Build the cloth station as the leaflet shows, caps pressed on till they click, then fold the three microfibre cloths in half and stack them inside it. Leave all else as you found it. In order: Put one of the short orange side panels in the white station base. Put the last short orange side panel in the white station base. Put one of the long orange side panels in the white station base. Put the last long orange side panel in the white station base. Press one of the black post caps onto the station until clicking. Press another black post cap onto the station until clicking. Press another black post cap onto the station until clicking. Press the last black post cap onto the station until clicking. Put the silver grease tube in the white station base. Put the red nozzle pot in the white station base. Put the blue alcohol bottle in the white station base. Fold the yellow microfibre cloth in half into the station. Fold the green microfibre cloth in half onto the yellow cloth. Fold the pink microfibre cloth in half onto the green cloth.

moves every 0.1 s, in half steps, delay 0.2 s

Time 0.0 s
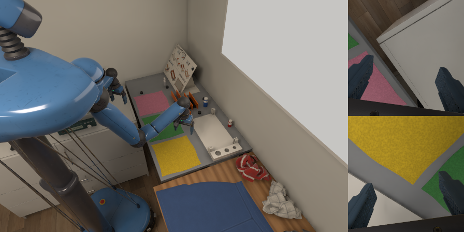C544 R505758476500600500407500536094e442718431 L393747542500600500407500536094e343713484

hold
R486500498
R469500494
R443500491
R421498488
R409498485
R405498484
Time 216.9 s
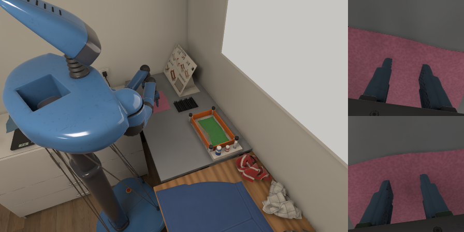C544 R451781562500600500406500466042e449713482 L437781603500600500594500534042e399732533

R502522500 L500520500
R500516500 L500516500
R500510500 L500512500
R500506500 L500508500
R500506500 L498506498
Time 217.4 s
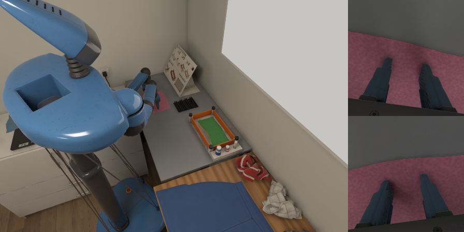C544 R451786562500600500406500466042e449711483 L437786603500600500594500534042e398733533

hold
hold
R500504500498500500495 L500506500498500500495
hold
hold
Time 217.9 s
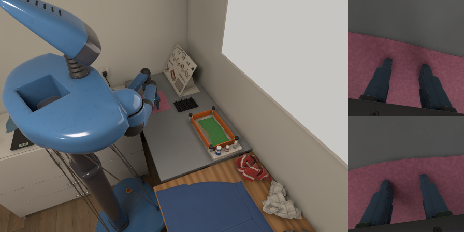C544 R451787562500600500406500466042e449710484 L437787603500600500594500534042e398733533

L500506498500500500500
R500504500500500500496 L500506500500500500496
hold
hold
R500504500500500500495 L500506500500500500495
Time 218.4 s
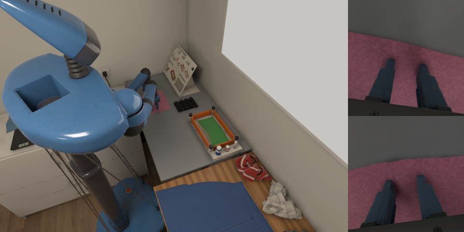C544 R451787562500600500406500466034e449709484 L437787603500600500594500534034e398733533

hold
hold
R500504500500500500497 L500506500498500500497
R500504500500500500496 L500506500498500500496
hold
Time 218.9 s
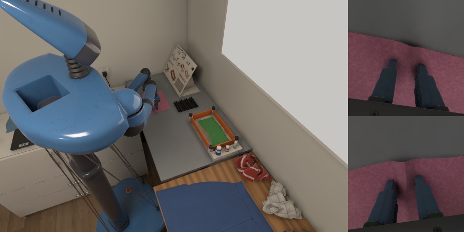C544 R451787562500600500406500466026e449710484 L437787603500600500594500534027e398733533

R502504500
R502504500500500500497 L500506500500500500496
R502504500500500500496
hold
hold
R500504500500500500496 L500506500500500500494
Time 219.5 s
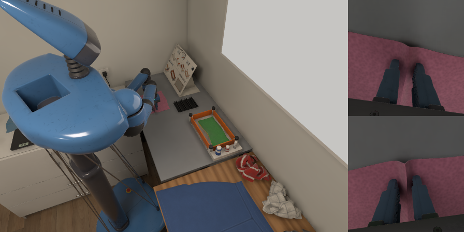C544 R451787562500600500406500466022e449710484 L437787603500600500594500534023e398733533

hold
hold
R502504500500500500495 L502506500498500500496
hold
hold
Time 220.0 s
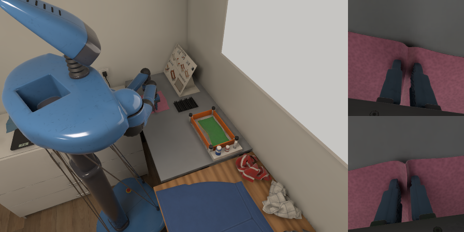C544 R451787562500600500406500466013e449710484 L437787603500600500594500534014e399733533

R502504500500500500487 L500506500500500500486
hold
hold
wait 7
R502488500500500498500 L500490500500500498500
R502472498501500494500 L500472500501500494500
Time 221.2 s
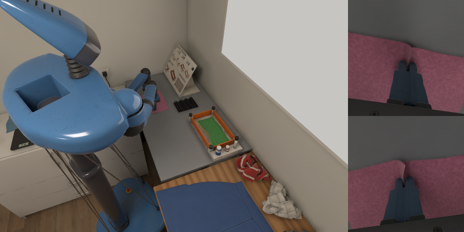C544 R451787562500600500406500466002e449710484 L437787603500600500594500534002e399733533

R504454499503500488500 L504452500503500488500
R506438497506500483500 L506438499506500483500
R511434495507500479500 L510434497507500479500
R515438494507500475500 L515436496509500477500
R523442491507500475500 L523440493509500477500
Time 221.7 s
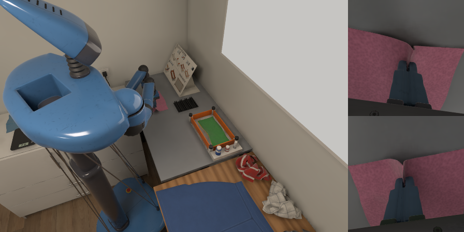C544 R452777562508600504406509466002e447717480 L438778604509600503594491534002e396734532

R532446486507500475500 L530446488507500477500
R539448479507500475500 L537448480507500475500
R544450473507500475500 L542450473509500475500
R546456468507500475500 L544454467509500475500
R547460462507500475500 L547458464509500475500
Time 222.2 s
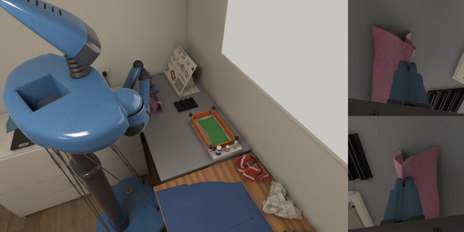C544 R459761559530595511411532468002e444723474 L444761601530595511589468532002e394738528

R546466457506502481500 L545466459506500481500
R544472453504502486500 L544472455504500486500
R543478449503500490500 L542478451503500490500
R541484445501500490500 L541484445503500492500
R539488442501502492500 L539486442503500492500
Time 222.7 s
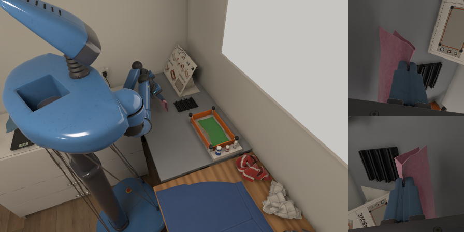C544 R472751548547586518419551471002e446732465 L457751590548586517581449529002e394742521

R538488440501502492500 L540488440503500492500
R538488440501500492500 L538488440501500494500
R540488440501500492500 L540488440501500494500
R540488440503500494500 L539490442503500492500
R540488440503502494500 L539488442503500492500
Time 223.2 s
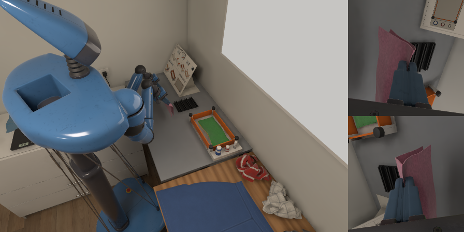C544 R483747532553582520423557472002e449741453 L468747574553582519577443528002e395745512

R540488440501502492500 L540488440503500494500
R540488440501500492500 L540488440503500494500
R540488440501500492500 L540490440503500492500
R538490442501502492500 L539494442503500494500
R538494440 L539494442500500496500
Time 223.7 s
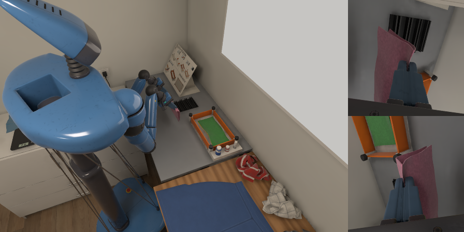C544 R494743516558578522426562473002e452747441 L479743558558578521574438526002e397747504

R538496440500500496500 L538496440500500496500
R540498440500500496500 L538498440502500496500
R538498438500502496500 L540500440502500496500
R538498438500502496500 L538500440
R538498440500500496500 L538500440500500498500
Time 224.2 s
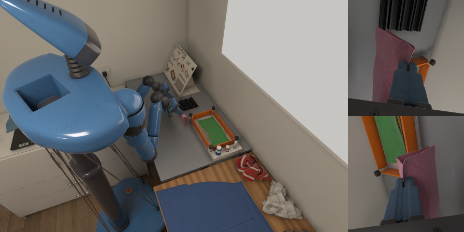C544 R506742498562575522429566474002e453751426 L491742540562575522571434525002e399748497

R538500440500500496500 L538500440500500496500
R538500440500502496500 L538500440500500496500
R538498440500502496500 L538498440502500496500
R538498442500500496500 L538498442
R530498451500500496500 L530500453500500498500
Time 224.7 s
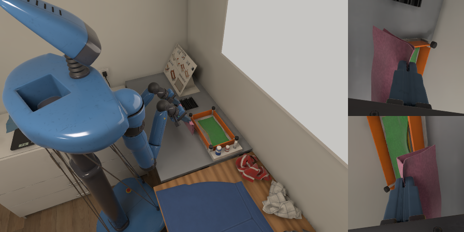C544 R515742483564574523431568475002e452753417 L500742524564574523569432525002e402747492

R521498464 L522500467
R510500483 L510500483500500498500
hold
hold
hold
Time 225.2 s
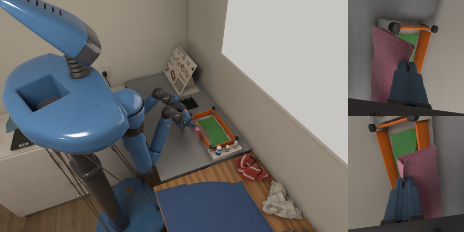C544 R522742471565572523432569476002e450753410 L507742513565572524568431524002e405746488

hold
R502498496 L502498498
R513498494500500498500 L513498496
R527498491 L527498493500500498500
R544498489502500496500 L544498489502500496500
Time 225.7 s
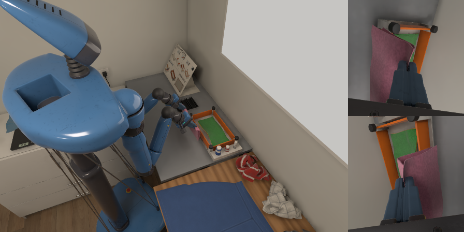C544 R522741472565572523432569475002e450753410 L507742513565572523568431524002e405746488

R558498487503500494500 L556498487503500494500
R562500492 L561498494
R561498500501500494500 L562498502500500496500
R561498510 L561498512503500494500
R560500518503502494500 L558500517503500494500
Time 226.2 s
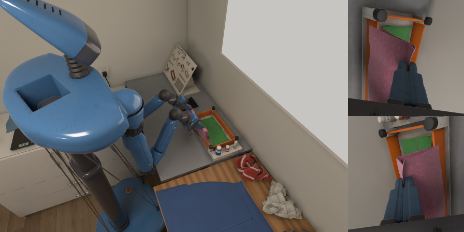C544 R535741469567570524434571476002e453753412 L520741511567570524566429524002e413743488

R560500522503502494500 L560500522501500494500
R560498522501500494500 L560498522501500494500
R560498520501500494500 L560498522503500494500
R560500520503500494500 L560500522503500494500
R558500521503500494500 L560500522503500494500
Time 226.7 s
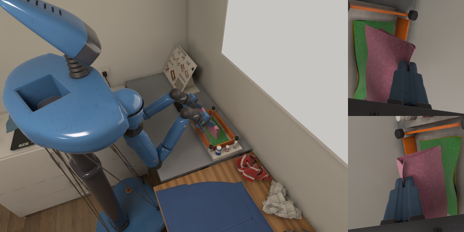C544 R552741474571566525438575477002e462751419 L537741515570567525563426523002e424736490

R558500521503500494500 L560498524501500494500
R560500522 L560498524501500494500
R560498522501500494500 L560500524503500494500
R558500521501500494500 L560500522503498494500
R558504521503500494500 L558502521
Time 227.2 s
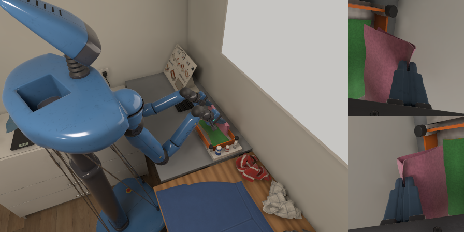C544 R569742479573563526441578479002e472748424 L554741521573563526559422521002e435726493

R556510519 L556508521500500496500
R550518518 L554516521
R536530515 L538532517
R521540509 L519542510
R506540503 L505540505
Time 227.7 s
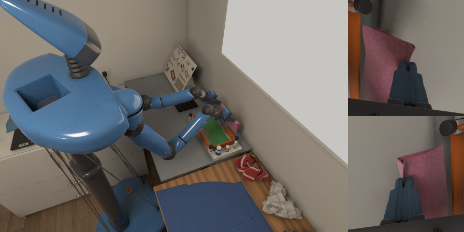C544 R585744485575560527443580480002e481744429 L570744527575560527557420521002e447710496

R496532500 L498530502
R494518499 L496516500
hold
hold
hold
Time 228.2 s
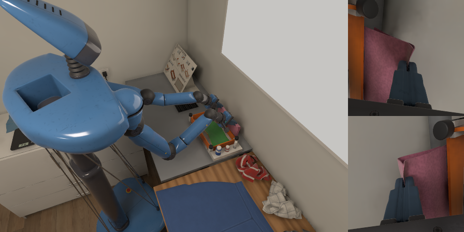C544 R587753486575560527444580480002e480744428 L573753528575560527557420521002e451702497

hold
hold
hold
hold
hold
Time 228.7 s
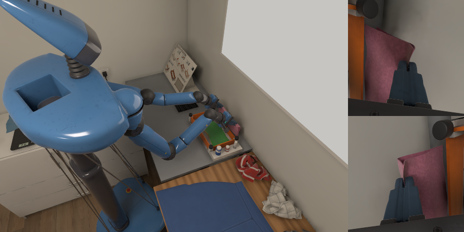C544 R587753486575560527443580480002e480744428 L573753528575560527557420521002e451702497

hold
hold
L498500500
hold
hold
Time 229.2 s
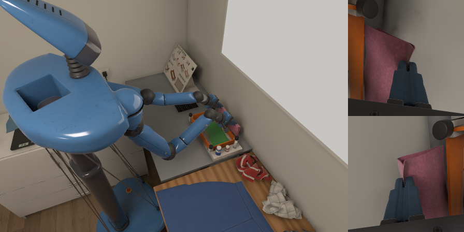C544 R587753486575560527443580480002e480744428 L573753528575560527557420521002e451702497

hold
hold
hold
hold
hold
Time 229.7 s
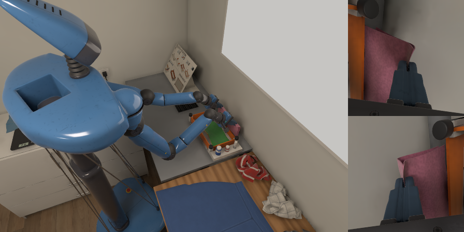C544 R587753486575560527443580480002e480744428 L572753528575560527557420521002e451703497

hold
hold
hold
R490504497500500504500 L490504499500500502500
R479508491497500508500 L481508494499500506500
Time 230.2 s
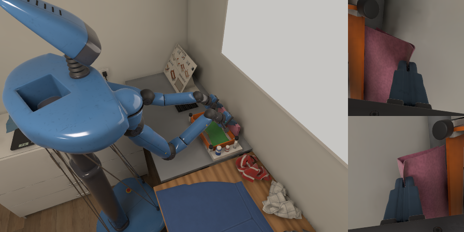C544 R587753486575560527443580480002e480744428 L572753528575560527557420521002e451703497

R467512488495500509500 L467514490497500512500
R460516485495500511500 L457516487496500514500
R458520485496500514500 L456518484494500513500
R458520485494500515500 L456520484494500515500
R460522485494500515500 L460522485494500515500
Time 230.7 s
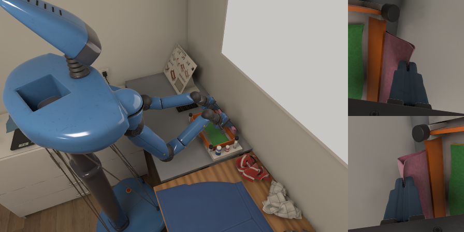C544 R580756483570567525437574477002e478746427 L565757525570567525563426523002e446712496

R463524487494500517500 L463526487496500516500
R465526488494500517500 L467526488496500518500
R467526488494500515500 L467526488494500517500
R469526488494500515500 L467526488494500517500
R469526488494500517500 L467526490494500517500
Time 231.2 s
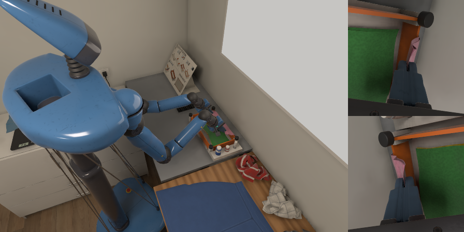C544 R569763480559578521426562473002e474747425 L554763521559578521574438526002e441719495

R469528488494500517500 L469528490494500515500
R467530488494500517500 L469530490494500515500
R467532488494500515500 L467532488494500517500
R467534488494500515500 L467534488494500517500
R471532488494500517500 L471532490496500516500
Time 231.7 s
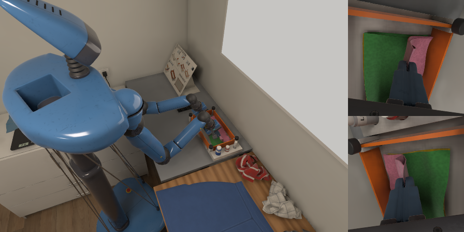C544 R559772476545588516417548470002e472748424 L545772518544588516583453530002e440721495

R477528491494500515500 L475528493496500516500
R485520494497500512500 L483520494496500514500
R490514497497500510500 L490512497497498510500
L496506500
L498502500
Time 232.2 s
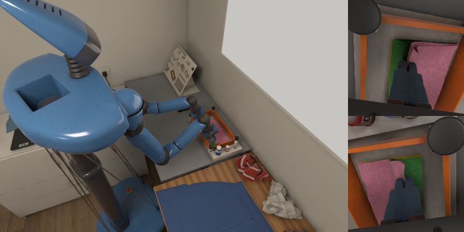C544 R554779474534593512412536468002e471749423 L539779516534593512588464531002e440720495

hold
hold
hold
R494502497502500496500 L496500500500500496500
R490502497503500492512 L492502497503500490512
R492500497503500492500
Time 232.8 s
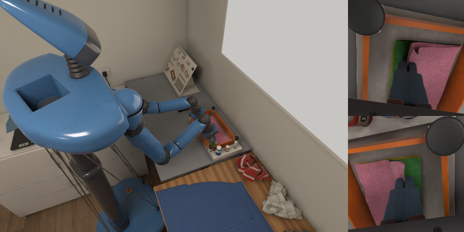C544 R554779474533594512412535468002e472748424 L539779516532594512588465532002e441719495

L496498500
hold
hold
hold
hold
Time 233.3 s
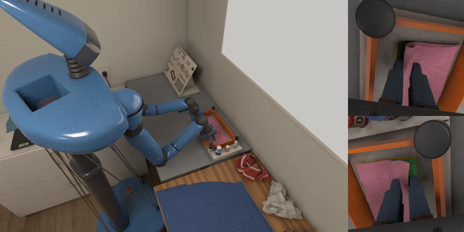C544 R552779474537592514414539469014e469750421 L537779516537592513587461532014e437723494

hold
hold
hold
R494490497 L494492497
R488480497 L489480495
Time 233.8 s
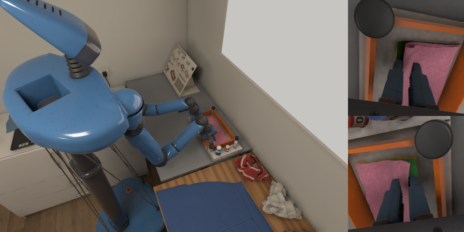C544 R552779474537592514414539469014e469750422 L538779516536592513587461532014e437723494

R483468494 L483468494
R481458494 L479458493
R483454494 L481454494
R486452496 L487454494
R488452497 L490452497
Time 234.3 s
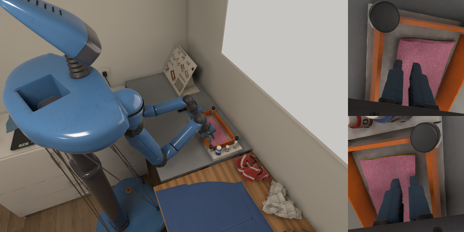C544 R549773472537592514414539469014e468750421 L534773514537592513587461532014e434727493

R492454497 L492452499
R494460499 L494462499
R496470500 L496472500
R498486500 L498484500500502500500
hold
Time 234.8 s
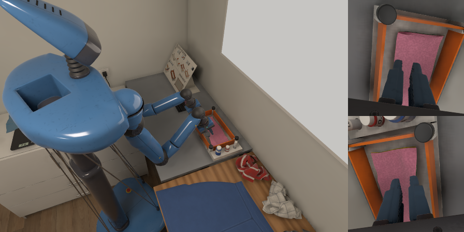C544 R546760472537592514414539469014e470749423 L531760514537592513586461532014e434727493

L500500500500500500500
hold
hold
hold
R496486498500500496540 L496486498500500496540
R494472497503500492540 L494474497503500490540
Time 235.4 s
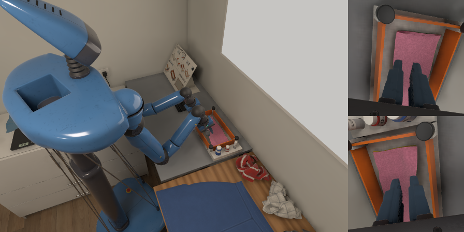C544 R546759472537592514414539469014e471749424 L531759514537592513587461531014e434727493

R492468497503500490540 L492470497503500490540
R490470497503500488540 L490470497503500490540
R492470497503500490540 L492468497505500491540
R494472499503500490540 L492472499503500490540
R496482500503500494540 L496484500501500494540
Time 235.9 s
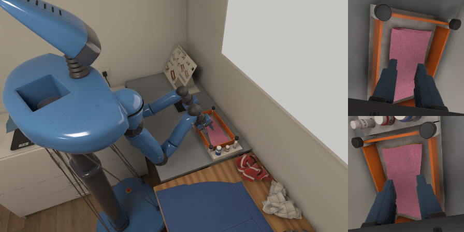C544 R544751471545588516417548470047e469749423 L529751513545588516583452530043e430731492

R498494500500500498532 L500494500500500498540
hold
hold
L500500500
hold
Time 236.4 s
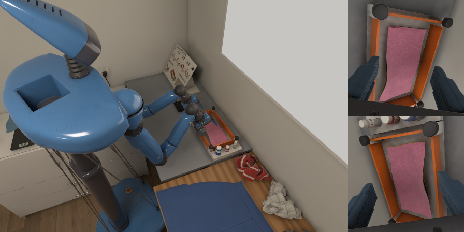C544 R544748471547586517419550470093e468749423 L529748513547587517581450529086e429731491

hold
R501508508500500504460 L491498509
R502518516497500508460 L480498518
R505528527497500510460 L468498526502500498500
R506534533496500514500 L462498533
R505536537494500515500 L459496539500500498500
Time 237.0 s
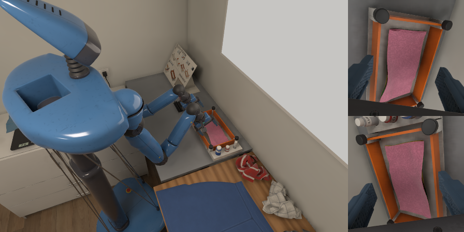C544 R544750472545588516417547470093e469749424 L527748514547586517581450529094e428732492

R505536537494500513460 L457496537500500496500
R506538535496500514460 L455498535
R504538533496500514460 L456498533
R504540529496500514460 L456498531
R503542525496500514460 L452500530
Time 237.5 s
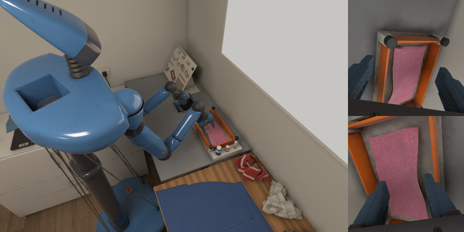C544 R546761482533594512412534468053e475746430 L515748524550585518580447529094e419738496

R502546518497500510472 L450500528
R500546514497500508500 L452500526
R499538510497500508500 L461498521
R501528506 L472500515
R500514502500500502500 L487500506
